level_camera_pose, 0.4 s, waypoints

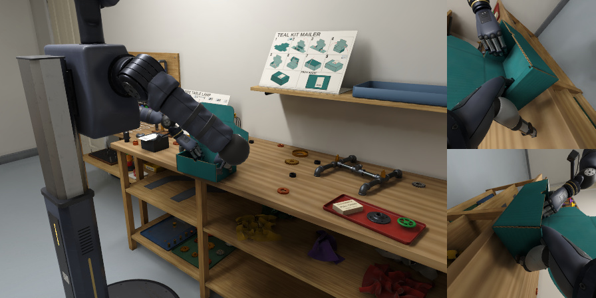R 17 572 1344, 39 77 51, -79 -1 61, 8, tips 14 40 123, 21 60 123, 4 65 124, -13 63 121, -27 66 109. L -173 580 1488, 9 95 30, -85 -9 53, 95, tips 15 8 124, 20 -102 124, 4 -101 125, -13 -102 122, -28 -100 105. Base. Camera 1381, 0 33 94, 100 1 0
R504643586539577551421499561008t500500500i500500500m500500500r500500500l500500500 L457645622509595530415491553095t500500500i500500500m500500500r500500500l500500500 B500500500

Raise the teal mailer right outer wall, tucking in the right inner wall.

R504649586539577551420500561000t503515495r500501500 L456649622504595531417486553093i508502502l500499500
